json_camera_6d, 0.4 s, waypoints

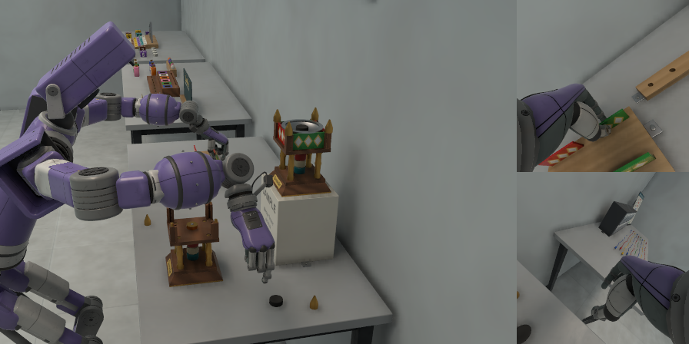R 3 213 1174, -2 91 41, 42 38 -82, 24, tips 15 20 125, 15 74 125, 6 43 74, -10 40 66. L -152 -43 2078, -2 91 40, -97 7 -22, 0, tips 15 -36 124, 16 -57 125, 7 -44 74, -10 -40 66. Base. Camera 833, 2 -92 -40
{"right": {"position": [0.003, 0.213, 1.174], "rotation": [0.907, -0.156, 0.392, 0.422, 0.377, -0.825], "gripper": 0.024, "thumb": [0.015, 0.020, 0.125], "index": [0.015, 0.074, 0.125], "middle": [0.006, 0.043, 0.074], "ring": [-0.010, 0.040, 0.066]}, "left": {"position": [-0.152, -0.043, 2.078], "rotation": [0.236, 0.399, -0.886, -0.972, 0.075, -0.225], "gripper": 0.000, "thumb": [0.015, -0.036, 0.124], "index": [0.016, -0.057, 0.125], "middle": [0.007, -0.044, 0.074], "ring": [-0.010, -0.040, 0.066]}, "base": [0.000, 0.000, 0.000]}

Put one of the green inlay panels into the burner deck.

{"right": {"position": [0.003, 0.213, 1.174], "rotation": [0.907, -0.156, 0.392, 0.422, 0.377, -0.825], "gripper": 0.025, "thumb": [0.015, 0.020, 0.125], "index": [0.015, 0.074, 0.125], "middle": [0.006, 0.043, 0.075], "ring": [-0.010, 0.040, 0.066]}, "left": {"position": [-0.152, -0.047, 2.075], "rotation": [0.236, 0.398, -0.886, -0.972, 0.075, -0.225], "gripper": 0.000, "thumb": [0.015, -0.039, 0.124], "index": [0.017, -0.052, 0.125], "middle": [0.007, -0.044, 0.074], "ring": [-0.010, -0.040, 0.066]}, "base": [0.000, 0.000, 0.000]}
